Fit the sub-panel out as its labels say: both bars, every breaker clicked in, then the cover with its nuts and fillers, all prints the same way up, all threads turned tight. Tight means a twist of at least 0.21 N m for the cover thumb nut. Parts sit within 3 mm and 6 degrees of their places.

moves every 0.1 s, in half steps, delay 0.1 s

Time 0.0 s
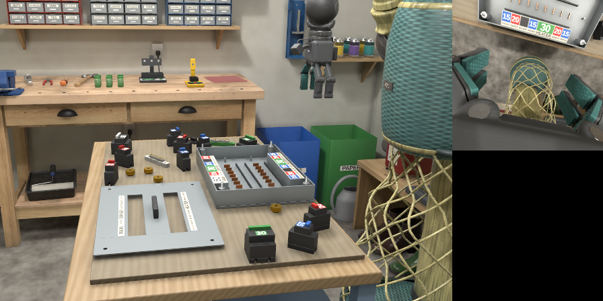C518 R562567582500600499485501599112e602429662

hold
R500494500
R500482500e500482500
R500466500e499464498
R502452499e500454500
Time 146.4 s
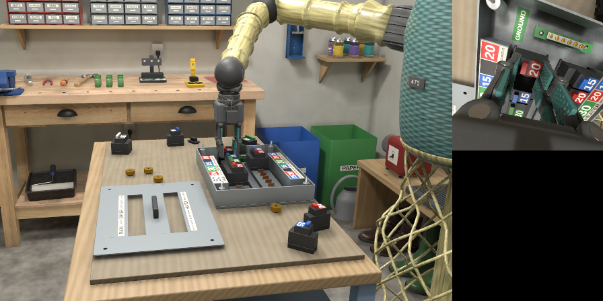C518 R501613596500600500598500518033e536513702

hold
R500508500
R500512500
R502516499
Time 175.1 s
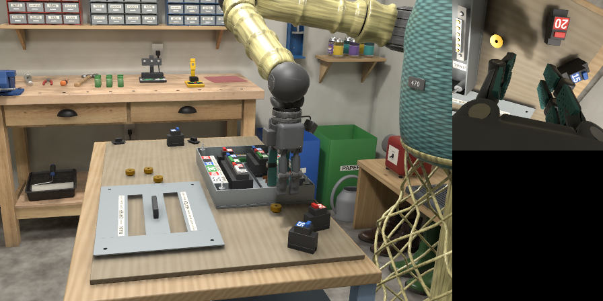C518 R531603503499600500533500405048e507504612

R535500423498424501500e508514423
R528500433498436501500e509512434
R519506451498454501500e508514449
R513514470500470500500
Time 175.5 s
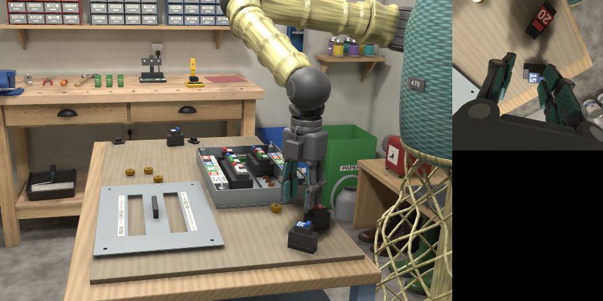C518 R539603486500600500578500437048e508507595

R506518487499484498500
R504516494
R502508499498500501500
hold
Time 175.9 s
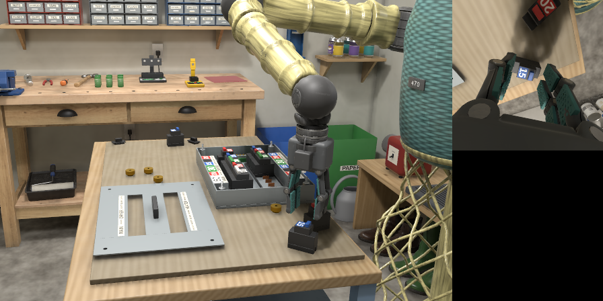C518 R540607481501600500586500449048e509510590

hold
hold
hold
R500500500
hold
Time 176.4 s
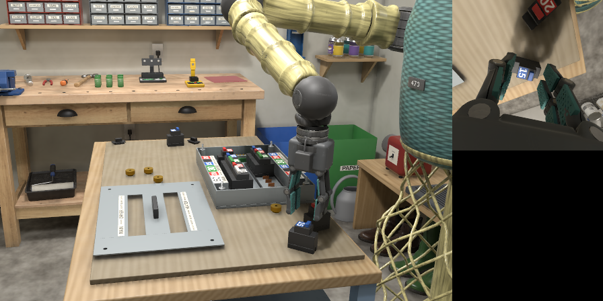C518 R540607481500600500586500449048e509509590

R500502500
hold
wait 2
R501504502500498500500
R501514502
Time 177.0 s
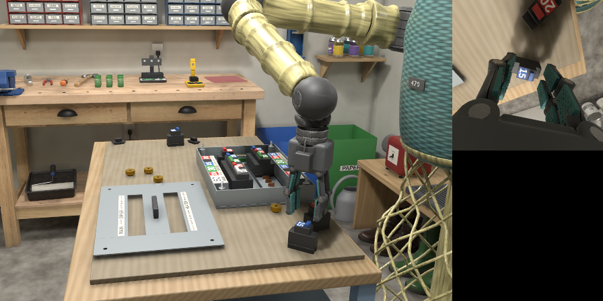C518 R540607482500600500586500449048e509510590

R503528501500498500500e497522499
R503538501502498499500
R500532500
R499520498
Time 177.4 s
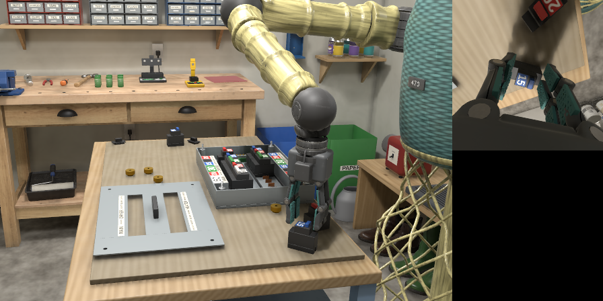C518 R541613482500600500587500450048e509513589

R500508500
hold
hold
R500498500500500500478
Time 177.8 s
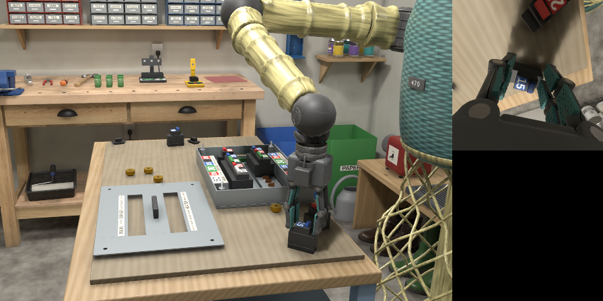C518 R541616482500600501587500451048e509514589

hold
hold
hold
hold
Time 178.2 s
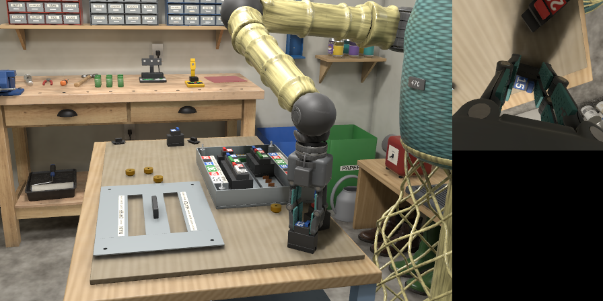C518 R541615482500600501587500451033e509514589

R500496500
R500488500500500500490
R499470498e500486506
R500454500e499482511
R502448499
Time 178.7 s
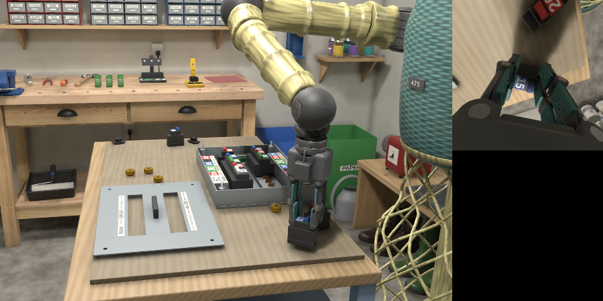C518 R540611482500600500587500451033e509513589

R502450499
R502464499
R502480499
R500492500
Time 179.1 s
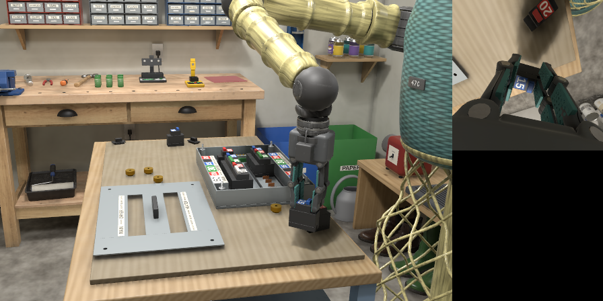C518 R541602482500600500587500451033e509507591

hold
hold
hold
R502492499
R500482500e499496509
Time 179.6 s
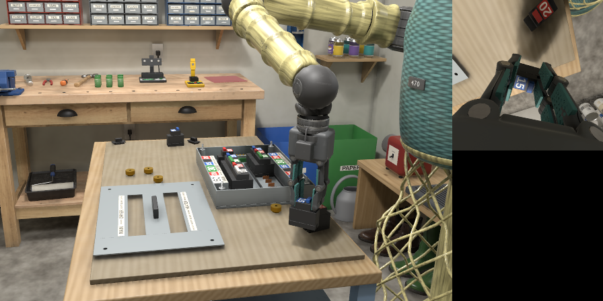C518 R541602482500600501587500451033e509506591

R500466506498506501500e500486513
R499458515500514500500e500478519
R497462528500528500500e500472530
R496476544500544500500e498476543
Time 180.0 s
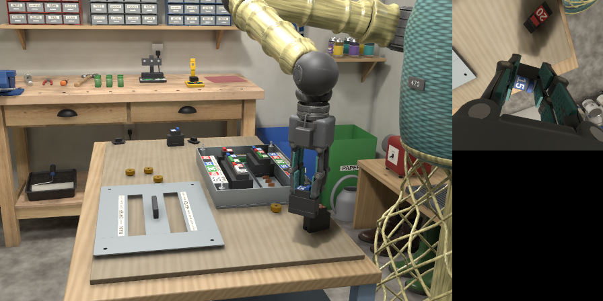C518 R540595483500600500584500446033e509503594

R493488560500560500500e496478556
R491496573502572499500e495480567
R491500579502578499500e497478573
R490500582502582499500e500482574
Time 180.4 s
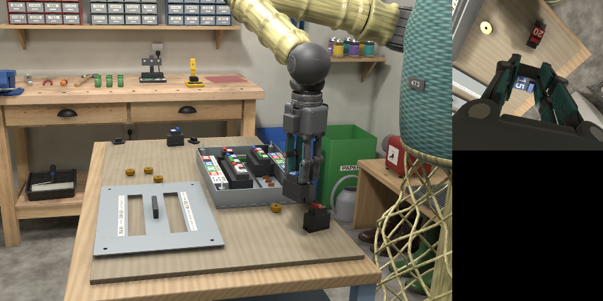C518 R539592498500600500549500413033e508498605

R490498582502582499500e501482578
R492498581502582499500e505482576
R492498581503584501500e507484576
R492500581502584499500e509488577
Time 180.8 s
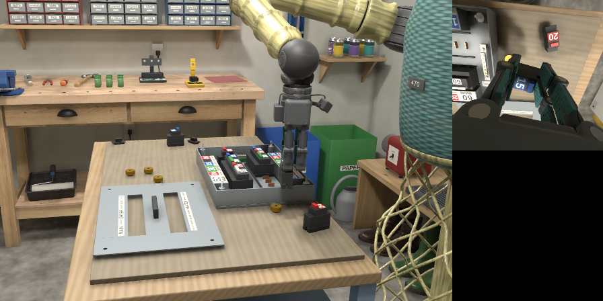C518 R537592515500600500489500401033e509494622

R490498582502582499500e513486580
R490498582502582499500e515488581
R492498581502582499500e518490583
R491498579503580501500e519492580
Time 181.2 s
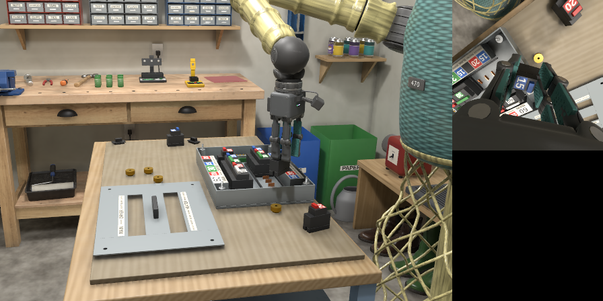C518 R535592533501600500433501426033e511492640

R491500573503574501500e520494578
R492500564502566499500e521496567
R495506548502552499500e515502550
R496516533500536500500
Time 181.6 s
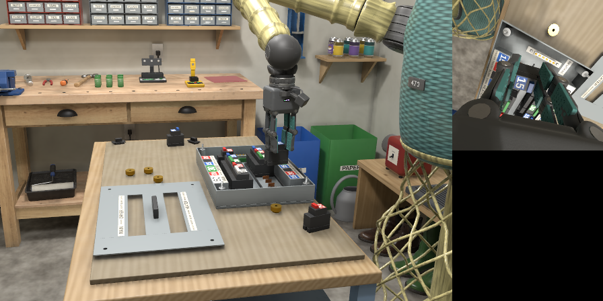C518 R533592548501600500405501469033e516491657

R500540517500518500500
R499558504502506499500
R500564500e485536480
R499560498e486538490
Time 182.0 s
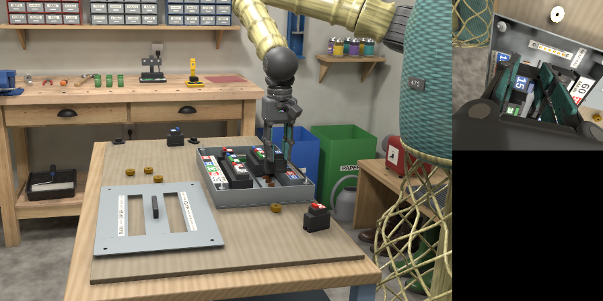C518 R532600552501600500402501481033e516494660

R500540500
R503520501
R502506499
hold
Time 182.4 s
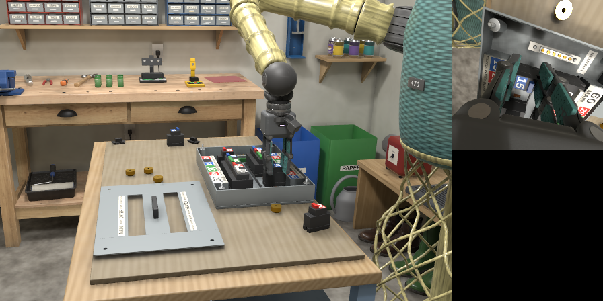C518 R532610552501600500402501481033e514500658

hold
hold
R501500497
hold
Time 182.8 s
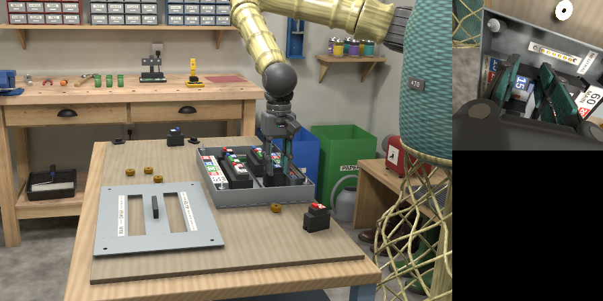C518 R532610552501600500402501481033e513500658

R501504497
R499510498
R500512500
R502512499
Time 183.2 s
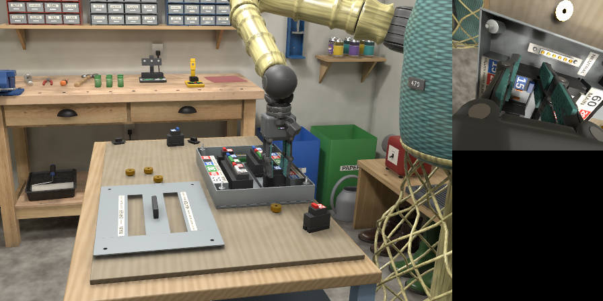C518 R532612551501600500402501481033e513500657

R502510499
R502508499
R500504500
hold
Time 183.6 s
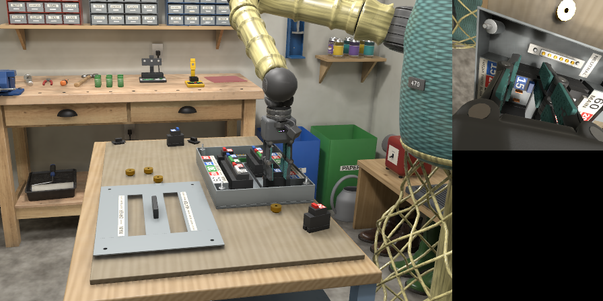C518 R532613551501600500402501481033e513501656

R500504500498502501500
hold
R500504500500500500500
hold
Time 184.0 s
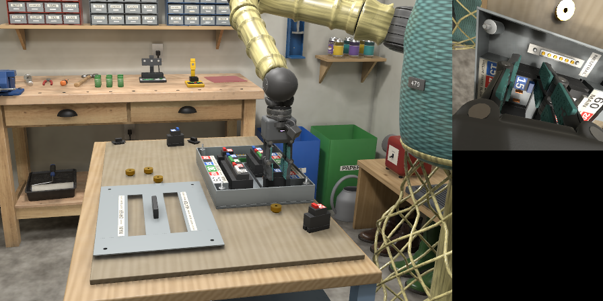C518 R532613551501600500402501482033e513501656

R500506500
R500510500
R500514500
R500518500
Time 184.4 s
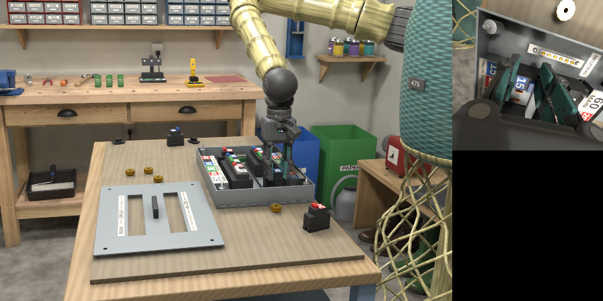C518 R532613551501600500402501481033e513501656

R500522500
R500526500e496522501
R499528498
R500530500
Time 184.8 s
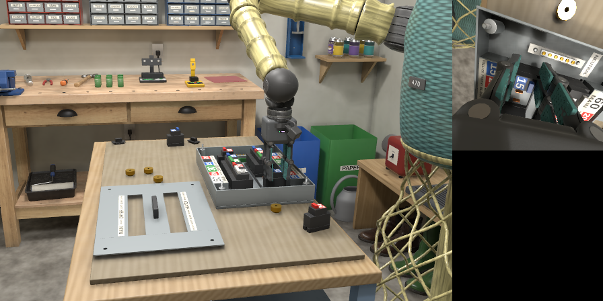C518 R532614551500600501402501481033e512501655

R500526500
R500514500
R500500500
R499496498
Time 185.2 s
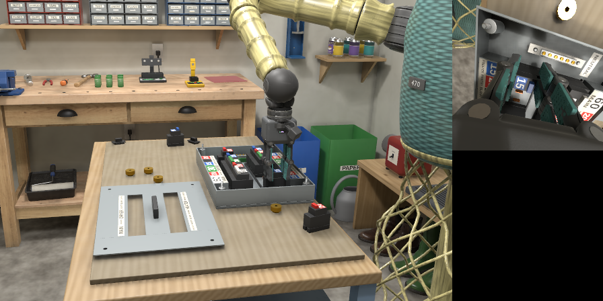C518 R532614551500600501402501481033e512501655

R499494498
hold
hold
R500498500500500500500
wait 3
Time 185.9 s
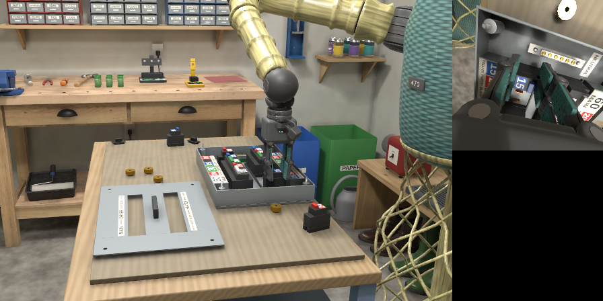C518 R532614551500600501402501481033e512501655

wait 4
R500500500500500500515
hold
hold
hold
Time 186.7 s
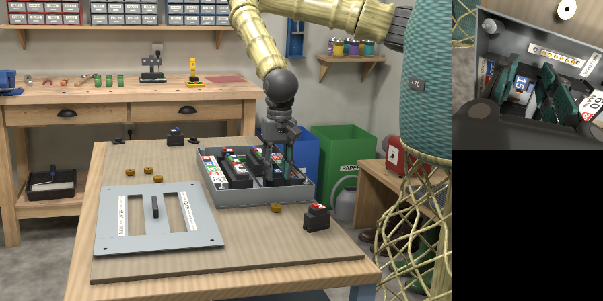C518 R532614551500600501402500481038e512501655

R502498499
R501490497
R501478497497500499500
R502462493
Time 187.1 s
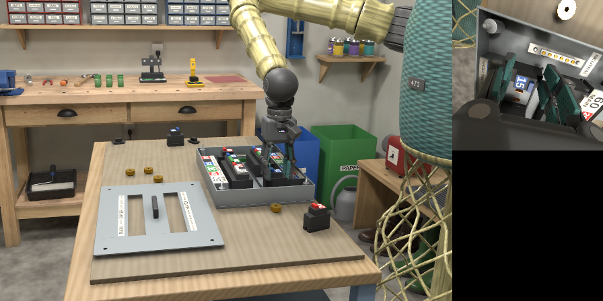C518 R532613551500600501402500481048e513500655

R504454486500498500500e504478501
R512462466500494500500
R521478444500490500500
R529492418500486500500e480492410
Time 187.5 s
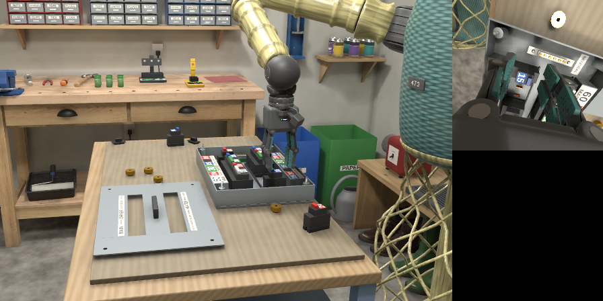C518 R533605549501600500402501480048e513496654

R535498399500484500500e477498390
R540502389501482502500e479504376
R541500386499480503500e486506374
R540500393498482501500e494506384
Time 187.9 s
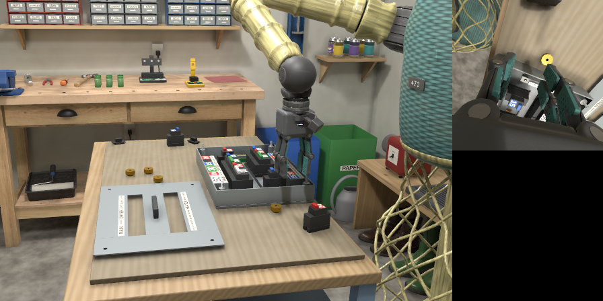C518 R540603531501600500405501470048e509495631

R534500408498484501500e499506399
R525506432498488501500e500510426
R517512456498492501500e500514451
R507518478
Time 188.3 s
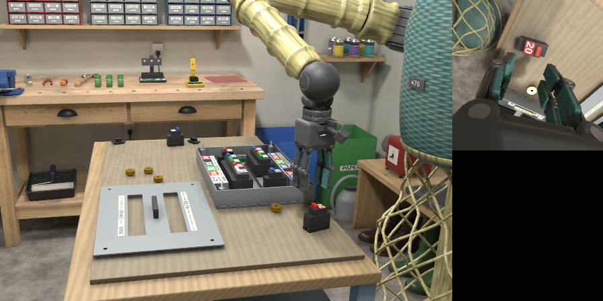C518 R548604508500600500410500457048e508496609

R504516492
R500510500
hold
R500500500
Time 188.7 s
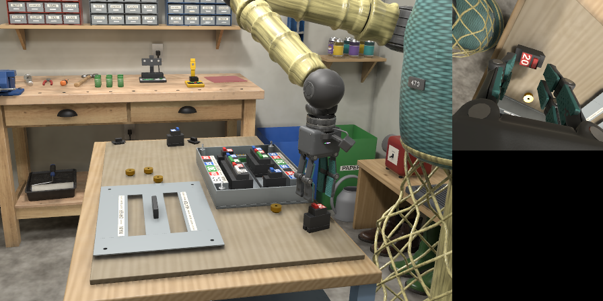C518 R549607505499600500410499455048e508498605

hold
R500500500
R500506500
R502516499
R502530499
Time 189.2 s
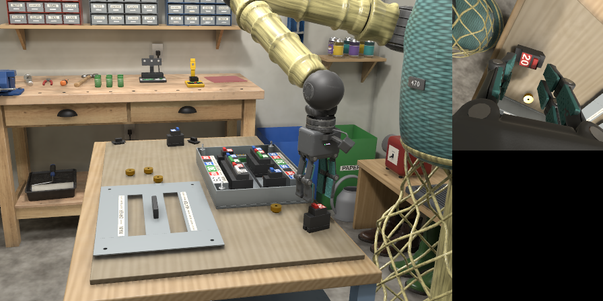C518 R549608505499600500410499456048e508499605

R502538499501500497500e496528493
R500532500e496526495
R500520500500500500500e498516494
R500508500
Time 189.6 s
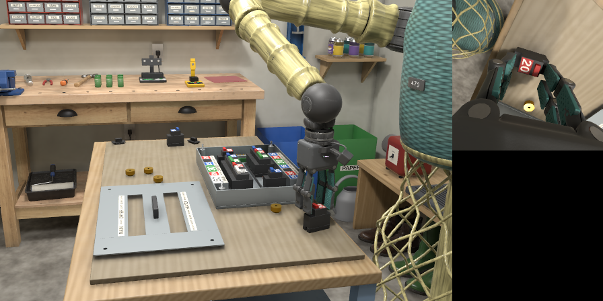C518 R549615505501600500410501456048e508503604

hold
hold
R500498500500500500478
hold
